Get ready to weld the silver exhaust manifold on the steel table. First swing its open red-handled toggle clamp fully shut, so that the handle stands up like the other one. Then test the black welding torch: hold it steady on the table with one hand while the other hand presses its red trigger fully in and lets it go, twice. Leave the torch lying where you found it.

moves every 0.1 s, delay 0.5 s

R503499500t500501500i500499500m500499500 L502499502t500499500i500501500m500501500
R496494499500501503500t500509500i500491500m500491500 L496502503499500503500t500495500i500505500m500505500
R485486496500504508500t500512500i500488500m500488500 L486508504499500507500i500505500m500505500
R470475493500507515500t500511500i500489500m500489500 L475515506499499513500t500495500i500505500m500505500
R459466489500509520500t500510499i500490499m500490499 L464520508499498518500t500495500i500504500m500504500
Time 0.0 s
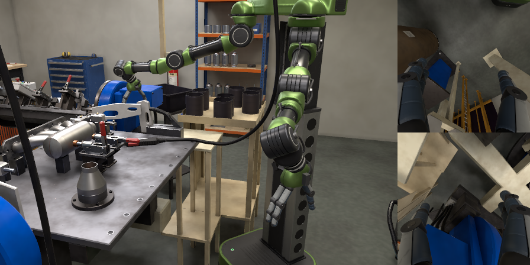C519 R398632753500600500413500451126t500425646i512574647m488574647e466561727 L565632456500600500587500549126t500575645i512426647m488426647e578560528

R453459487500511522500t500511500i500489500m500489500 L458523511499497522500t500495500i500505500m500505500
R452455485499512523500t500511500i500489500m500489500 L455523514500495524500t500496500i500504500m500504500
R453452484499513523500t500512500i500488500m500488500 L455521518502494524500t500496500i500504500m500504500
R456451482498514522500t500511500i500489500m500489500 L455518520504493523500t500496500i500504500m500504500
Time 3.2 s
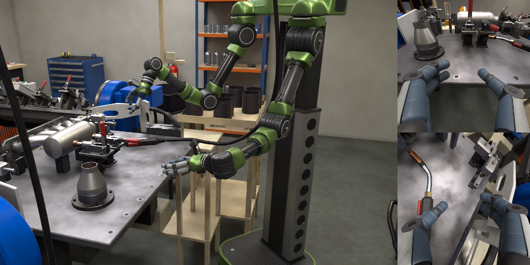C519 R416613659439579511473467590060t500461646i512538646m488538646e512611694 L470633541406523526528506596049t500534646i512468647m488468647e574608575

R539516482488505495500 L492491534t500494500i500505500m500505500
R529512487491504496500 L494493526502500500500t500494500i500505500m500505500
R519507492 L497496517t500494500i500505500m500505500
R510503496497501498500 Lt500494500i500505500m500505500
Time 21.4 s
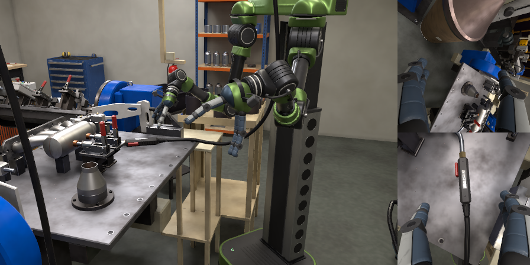C519 R446625648451587488476500597126t500425646i512574646m488574647e538620702 L509573450445577466423438483126t500575646i512426646m488426647e580585542

hold
hold
hold
hold
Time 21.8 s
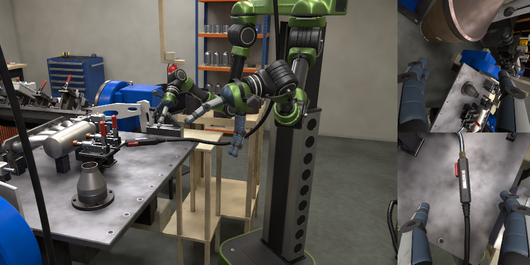C519 R446625648451587488476500597126t500425646i512574646m488574647e538620702 L509573450445577466423438483126t500575646i512426646m488426647e580585542

done
